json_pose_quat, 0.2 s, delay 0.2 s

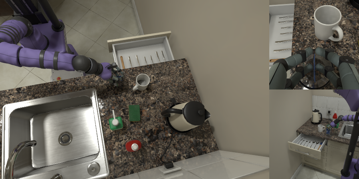R 462 505 246, 4 65 -76, 100 -6 0, 4, tips 19 -10 147, 18 11 147, -18 11 147, -18 -11 147. Camera 795 459 1060, -27 13 -95, 22 97 7
{"arm": {"position": [0.462, 0.505, 0.246], "rotation": [0.239, -0.682, -0.643, -0.253], "gripper": 0.004, "thumb": [0.019, -0.010, 0.147], "index": [0.018, 0.011, 0.147], "middle": [-0.018, 0.011, 0.147], "ring": [-0.018, -0.011, 0.147]}}

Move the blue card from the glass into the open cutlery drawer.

{"arm": {"position": [0.462, 0.505, 0.260], "rotation": [0.238, -0.685, -0.640, -0.254], "gripper": 0.000, "thumb": [0.019, -0.005, 0.147], "index": [0.018, 0.004, 0.145], "middle": [-0.018, 0.004, 0.145], "ring": [-0.018, -0.005, 0.145]}}
